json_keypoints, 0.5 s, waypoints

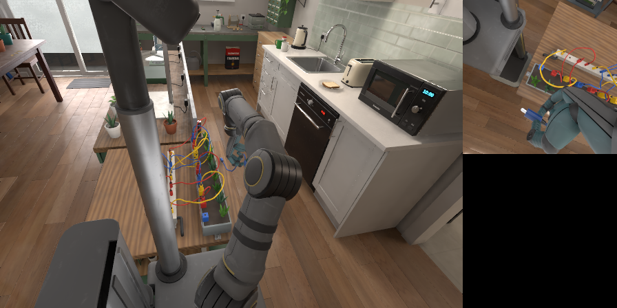R 207 367 1100, 67 -36 -65, -63 20 -75, 2, tips 15 28 90, 15 47 91, 5 37 53. Base. Camera -1 -165 1595, 21 75 -63, 97 -23 6
{"arm": {"points": [127.0, 410.3, 1178.1, 213.8, 365.0, 1108.0, 200.3, 369.4, 1091.7], "thumb": [15.0, 28.0, 89.9], "index": [15.5, 47.2, 91.0], "middle": [5.4, 37.2, 53.2]}, "base": [0.0, 0.0, 0.000]}

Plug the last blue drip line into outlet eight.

{"arm": {"points": [93.0, 386.9, 1288.0, 205.3, 358.4, 1255.1, 200.7, 367.4, 1237.9], "thumb": [16.2, 40.0, 82.8], "index": [18.5, 35.6, 84.4], "middle": [5.4, 37.3, 53.2]}, "base": [0.5, -0.1, 0.000]}
